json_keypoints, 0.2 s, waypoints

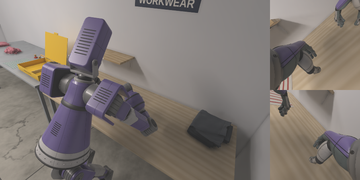R 427 -49 931, 0 0 -100, 95 32 0, 41, tips 15 19 124, 21 74 125, 4 75 125, -13 75 121. L 403 170 936, 0 0 -100, -97 25 0, 43, tips 15 -18 124, 21 -76 125, 4 -76 125, -12 -75 122. Base. Camera -363 -544 1639, 74 41 -53, 52 -85 7
{"right": {"points": [426.8, -49.2, 1051.3, 398.4, -58.7, 931.2, 455.7, -39.3, 931.3], "thumb": [15.4, 18.8, 124.1], "index": [20.8, 74.0, 125.2], "middle": [4.1, 74.6, 125.4], "ring": [-12.7, 74.6, 121.5]}, "left": {"points": [403.2, 170.2, 1056.3, 372.5, 177.7, 936.4, 433.1, 162.3, 936.3], "thumb": [15.1, -18.3, 124.3], "index": [21.0, -75.7, 125.1], "middle": [3.9, -75.9, 125.0], "ring": [-12.4, -75.5, 122.0]}, "base": [0.0, 0.0, 0.000]}

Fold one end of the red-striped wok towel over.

{"right": {"points": [427.0, -49.5, 1051.2, 398.5, -59.0, 931.2, 455.8, -39.6, 931.3], "thumb": [15.5, 18.6, 124.2], "middle": [4.0, 75.0, 125.5]}, "left": {"points": [403.3, 169.9, 1056.3, 372.7, 177.4, 936.4, 433.2, 161.9, 936.3], "thumb": [15.0, -18.1, 124.3], "index": [20.9, -76.0, 125.0], "middle": [4.0, -76.5, 125.0], "ring": [-12.6, -75.0, 121.9]}, "base": [-4.4, 36.2, 0.000]}
